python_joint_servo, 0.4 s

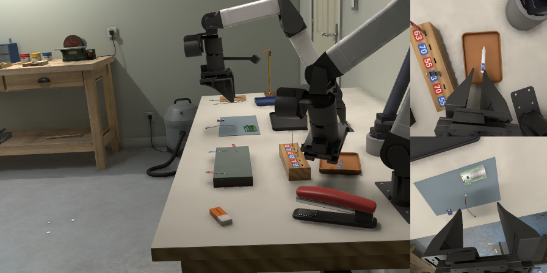R joints 0 28 72 83 89 3, 398 -296 916, -5 3 -100, 6 100 2, 75. L joints 26 -18 146 51 61 88, 164 116 853, -18 -44 -88, -89 46 -5, 21. Camera 391 1105 1184, 7 -96 -27, -100 -6 -7
right.servo_j([-0.007, 0.484, 1.251, 1.456, 1.545, 0.055])
right.gripper.move(0.075)
left.servo_j([0.451, -0.321, 2.541, 0.889, 1.070, 1.540])
left.gripper.move(0.021)

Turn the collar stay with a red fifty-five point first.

left.servo_j([0.378, 0.031, 2.110, 1.057, 1.234, 1.065])
